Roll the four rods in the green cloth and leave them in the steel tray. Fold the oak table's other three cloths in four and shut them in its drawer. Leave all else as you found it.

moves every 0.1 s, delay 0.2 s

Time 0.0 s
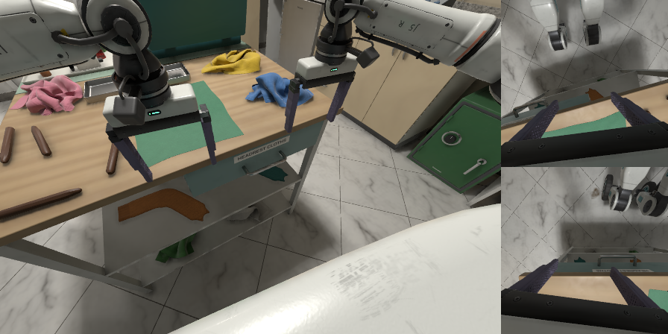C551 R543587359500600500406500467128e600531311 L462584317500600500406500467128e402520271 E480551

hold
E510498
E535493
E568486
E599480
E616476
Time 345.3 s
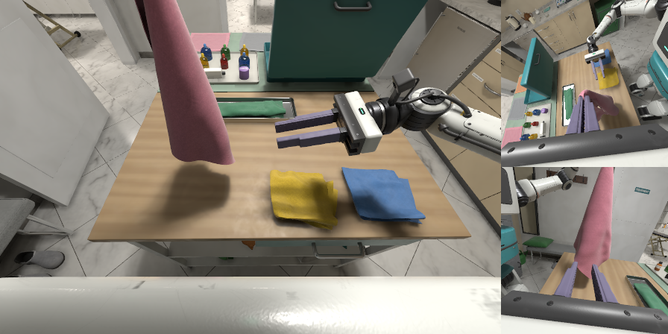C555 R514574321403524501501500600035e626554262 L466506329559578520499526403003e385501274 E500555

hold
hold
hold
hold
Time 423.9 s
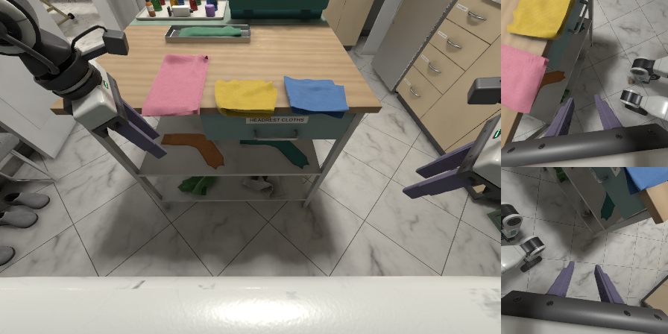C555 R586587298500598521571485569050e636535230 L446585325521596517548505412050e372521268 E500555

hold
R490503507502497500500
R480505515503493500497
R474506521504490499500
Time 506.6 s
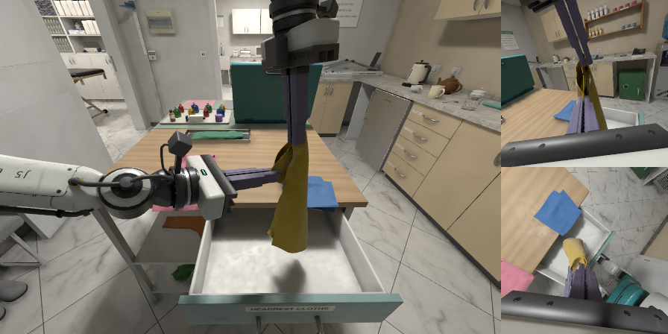C534 R523543332511599487550483415003e557488279 L514562333586524546546504412003e390518281 E500534

R507501500503484507500 L499498499500502505500
R507501500503483507500 L499498499500502505500
R507501500503483507500 L499498499500502505500
R507501500503483506500 L498498500500501505500
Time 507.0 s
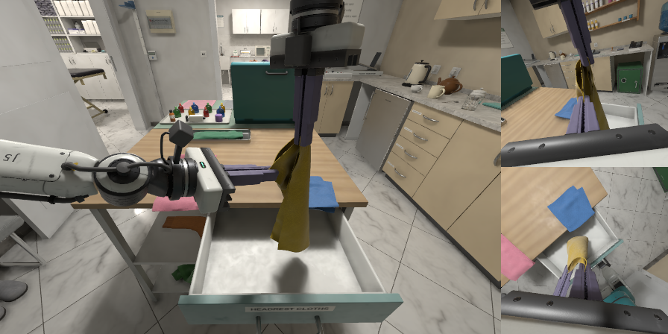C534 R526543331503600493571493430003e568486276 L513561333585530543543508410003e391511279 E500534

R507501499504483506500 L498497500501502505500
R508501499504483505500 L499497500501502506500
R507500500504483504500 L499497500500502506500
R507501500504483504500 L499498499500502506500
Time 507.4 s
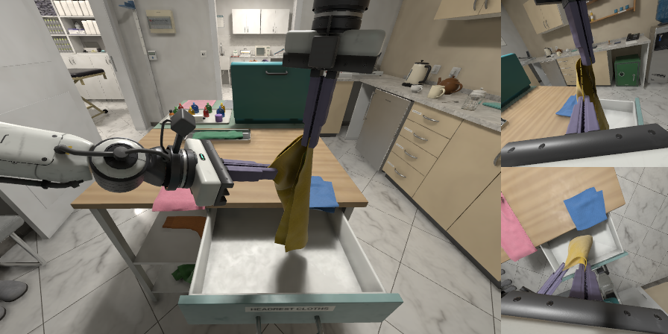C534 R529543331495600498587503451003e578487274 L512560333583537541540512409003e394505276 E500534

R507501500505483503500 L499498499500502506500
R508501500505483502500 L499498500500502506500
R508501500504483502500e514502495 L499498499501503507500
R508502500504483501500 L499498500501503507500
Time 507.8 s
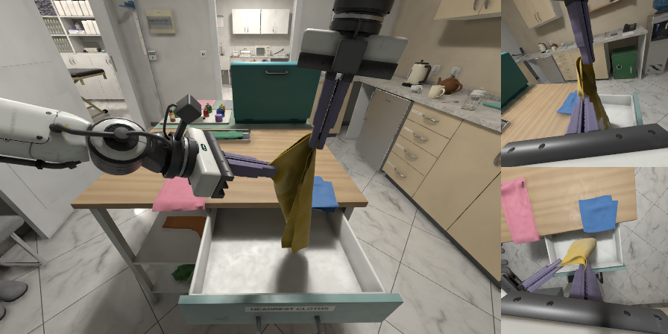C534 R532544331490599504597510476003e586489272 L512559333581544539536516408003e397498274 E500534

R508501500505483500500 L500498499500502507500
R508501500504483500500 L501498499500502507500
R508501500504483500500 L501498499501503507500
R508501500505483499500 L501498499500503506500
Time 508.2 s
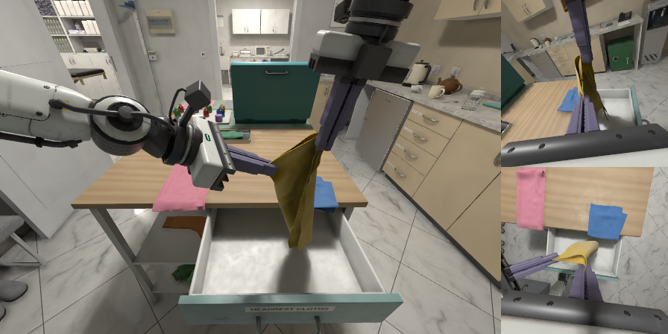C534 R535545331488599507599512503003e592491270 L512558333577552536530520407003e403491271 E500534

R508501499505483498500 L501497499500502506500
R508502500504483498500 L501497499501502507500
R508502500504483499500 L502497499501502507500
R508502500504482498500 L503498499500502506500
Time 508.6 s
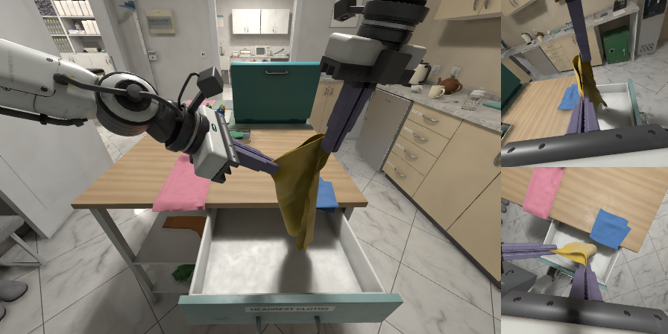C534 R539546331488599511595509530003e597493269 L513557332573559534524524406003e408486269 E500534

R509502500505482498500 L503498499500502506500
R508502499504483498500 L503497499500503506500
R508502499504483498500e508503495 L504497499501503506500
R508502499505483497500 L504498499501502506500
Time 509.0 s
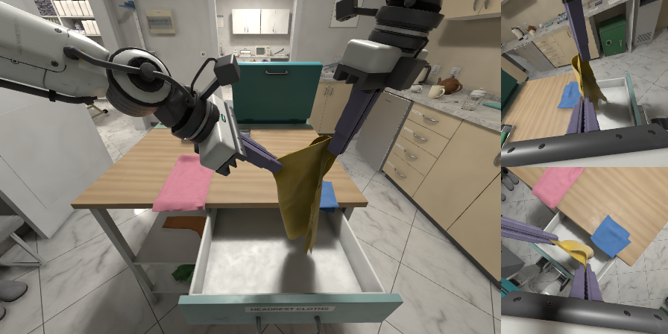C534 R542547330487598514583503555003e602496268 L514555332568566531519526405003e414482267 E500534

R508502499505483497500 L504497499500502505500
R508502499504482497500 L504496499500502505500
R508503500504482497500 L504497499501502505500
R508503500505483496500 L505497499501503505500
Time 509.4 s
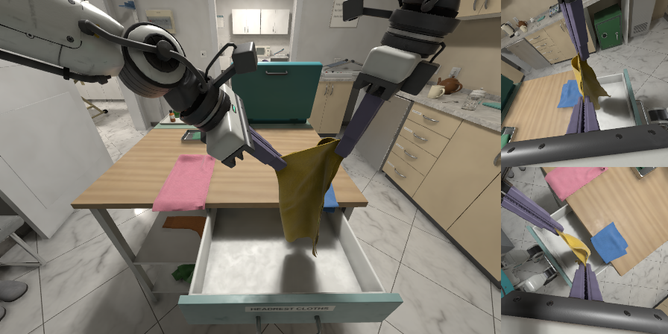C534 R546548330487598517565495576003e606498266 L516554331564571530513528405003e419479266 E500534

R507502499505483496500 L505497498500503506500
R507502499504483496500 L504497499500502505500e510498501
R508503499504484496500 L505497499501501505500e507500502
R507502500504485497500 L505498499500502504500e507500502
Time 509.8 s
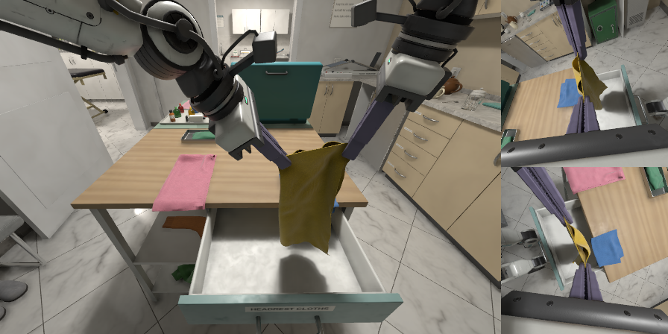C534 R549549330488597521542486590003e609501265 L518553331559576528507529405003e424478266 E500534

R506502500503486497500 L504498499500502504500e507500502
R506502500503487496500 L503498500500501504500e505501503
R506502499504488496500 L503498500500501504500e505501503
R505501499503489497500 L504498499500502503500e505501503
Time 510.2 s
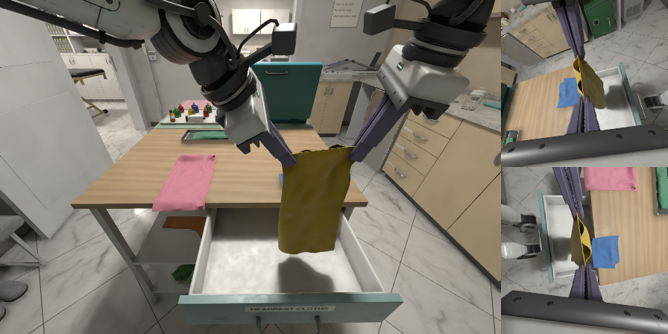C534 R552550330488597523521479596003e612503263 L520552330554580527504530405003e427478267 E500534

R505501500503489498500 L503498499501502503500e504501502
R504502500503491498500 L502498499501501503500
R503501500502493498500 Le501502503
R502500500501496498500 L501499500500500501500
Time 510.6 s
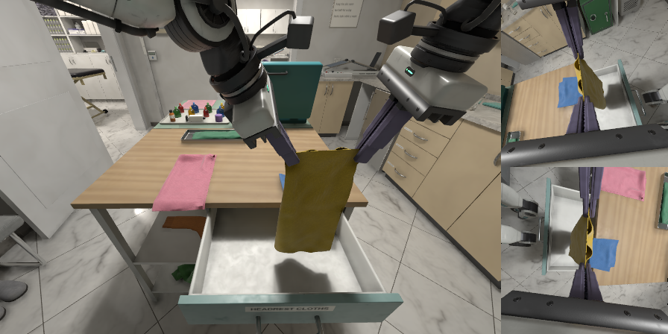C534 R554550329488596526504474596003e615505261 L521551330551582527500531405003e429478267 E500534

hold
hold
hold
hold
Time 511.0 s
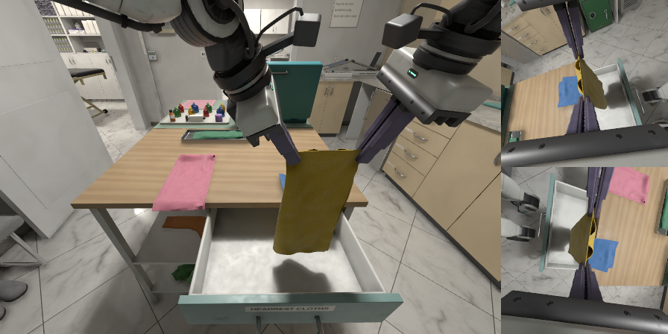C534 R554550329489596527500473596003e615505261 L522551330550583527500531405003e429479268 E500534

hold
hold
hold
hold
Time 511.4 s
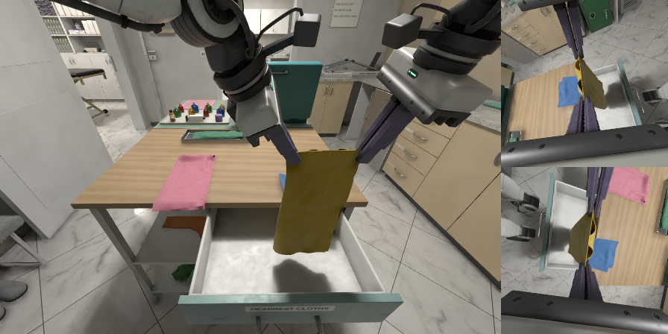C534 R554550329489596527501473596003e615505262 L522551330550583527500531405003e430479268 E500534

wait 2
R504502493499499501500 L503502493
R508505486499499502500 L507505486499500501500
R510506480499499503500 L510506481498500502500
R512507477498499503500 L511507478497500502500e509496496
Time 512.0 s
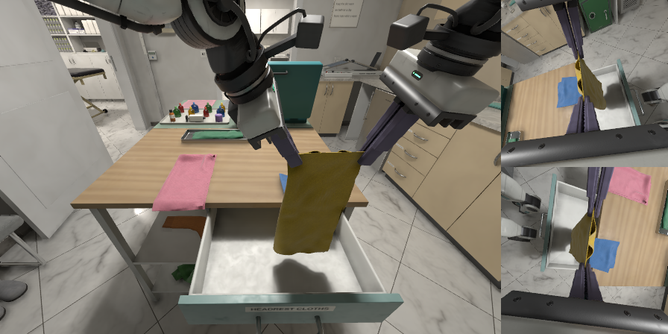C534 R556551326487596526500474597003e618507259 L523552327549583526500530405003e431478267 E500534

R512508476497499503500 L512508476498499502500e508497497
R513508476497499503500 L513508475498499503500e510496495
R513508476497499503500 L512508476498500502500e513495492
R512508477497499503500 L511508477498500502500e512495492
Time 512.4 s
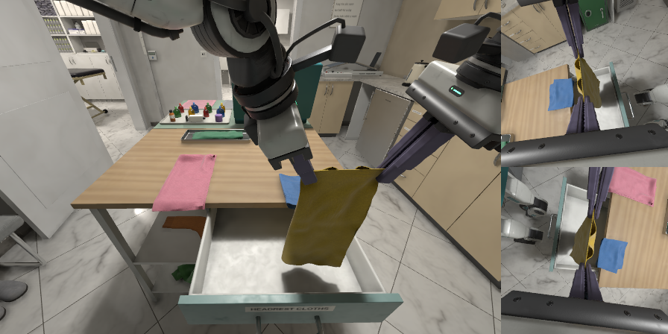C534 R561555316482596523500477597003e625514251 L529555317546585524500527404003e435476265 E500534

R509506481498499502500 L509506481498500502500e511497494
R507504486498499501500 L507505485498500501500e509498496
R504503492 L504503492
hold
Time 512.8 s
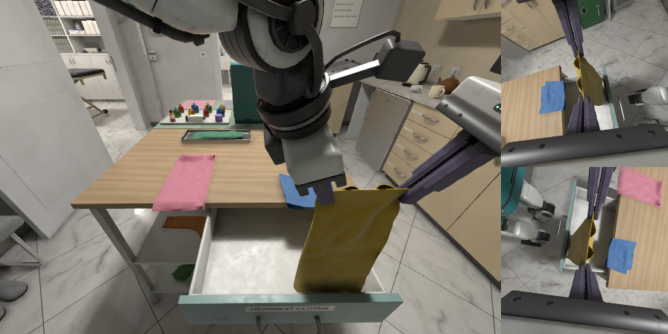C534 R565558307478596520500479598003e630520245 L533558308544587522500525403003e440474261 E500534

R500500500500500500500
hold
hold
hold
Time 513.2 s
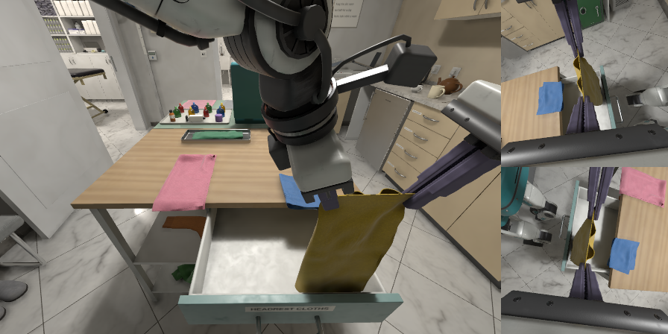C534 R565558307478596520500480598003e630520244 L533558307544587522500524403003e440474261 E500534

hold
hold
hold
hold
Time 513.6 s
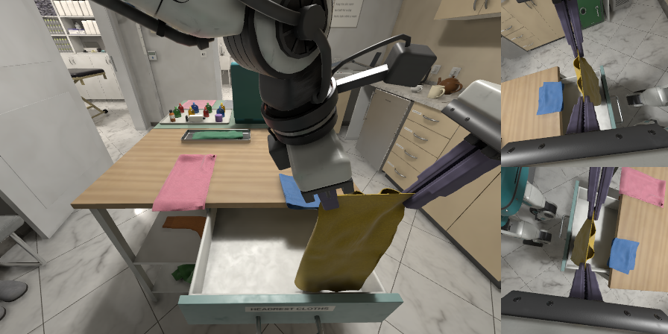C534 R565558307478596520500480598003e630520244 L533558308544587522500524403003e440474261 E500534

hold
hold
hold
hold
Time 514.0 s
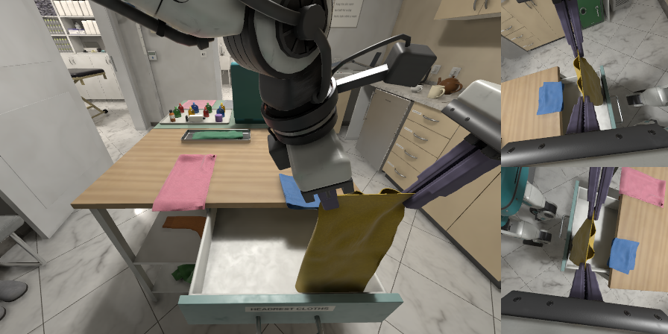C534 R565558307478596520500480598003e630520244 L533558308544587522500524403003e440474261 E500534

hold
hold
hold
hold
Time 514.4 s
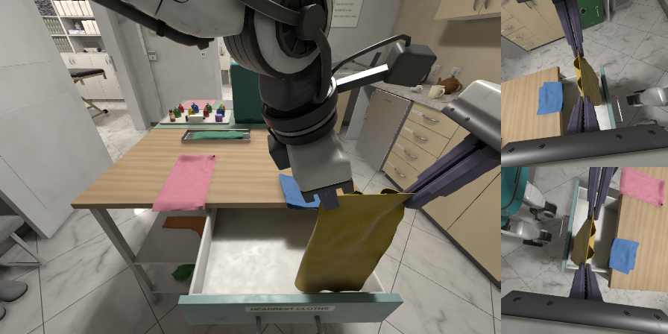C534 R565558307478596520500480598003e630520244 L533558308544587522500524403003e440474261 E500534

R501506501501500501500 L499506501500500501500
R500513503 L499513502
R500518504502500502500 L500517504
R500520506502501502500 L499519505500500501500
R500520506502500502500 L499520505
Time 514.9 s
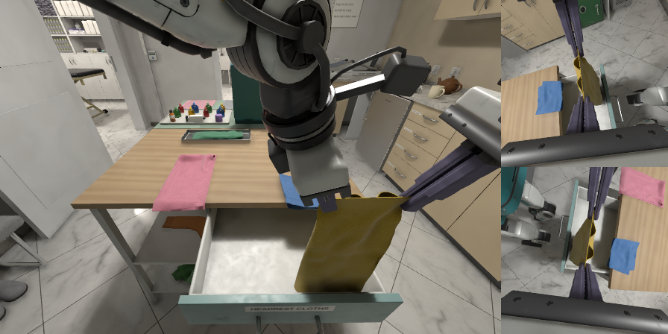C534 R565562308477595521500479598003e631523243 L533562308543587522499524403003e442475263 E500534

R500519507502500502500 L499519506500500501500
R500517509501500502500 L499517509
R501515512e500501502 L499515512500500501500
R501514515500500501500e498498505 L500514514
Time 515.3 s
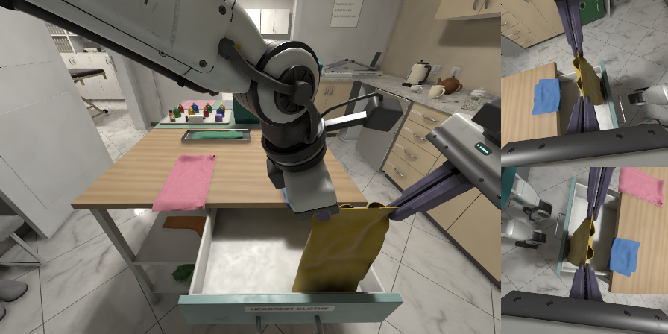C534 R565571311474594524501476597003e632527242 L533571311542588522499524403003e445477267 E500534

R500513517500500501500e498498507 L499513516500500501500
R500513518500499502500e497499509 L499514518500500501500
R500514519 L499515519500500501500
R501516519501500501500 L499516519500500501500
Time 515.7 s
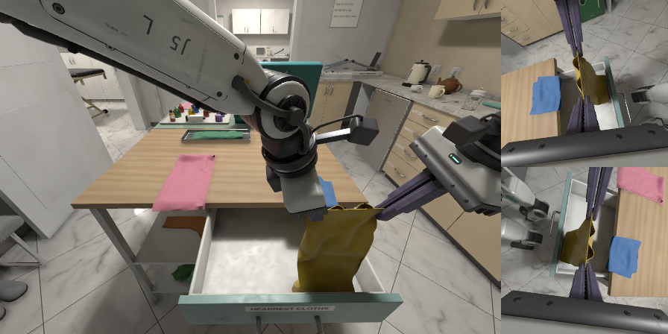C534 R565577317472593523501476597003e631527245 L533577317541589521499524403003e447482272 E500534

R501517519501500501500 L499517520500499502500
R501519520500500502500 L499519520
R500520521500500502500 L499520520501500502500
R500519520 L499520521
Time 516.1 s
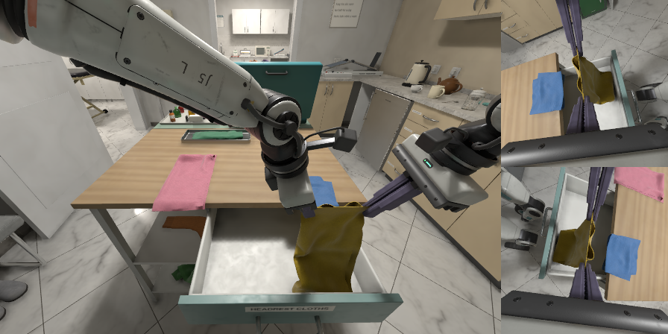C534 R565584326470592523501476597003e630527250 L533584326539590521499523403003e451488279 E500534

R500519520501499501500 L499519520500499501500
R500519520 L499519520500499501500e503520516
R501519520500500501500 L500520520e500523517
R501519519500500501500 L499519519501500501500e499525517
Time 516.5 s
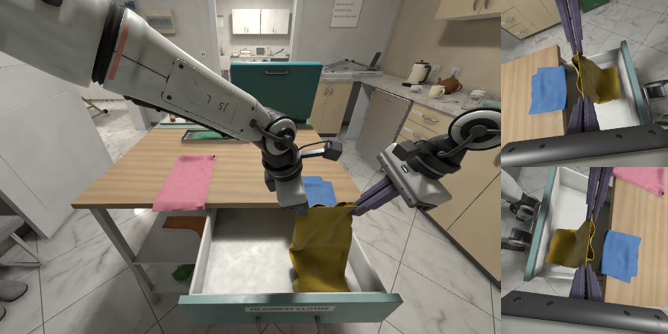C534 R565593334468592523501476597003e627528257 L533593335537590522499524403003e453496286 E500534

R500519518e493501513 L499518519e498525516
R500516516501500501500 L499515517500500501500e498523514
R500512513 L499512513e498519511
R501507507 L499507507e498511506
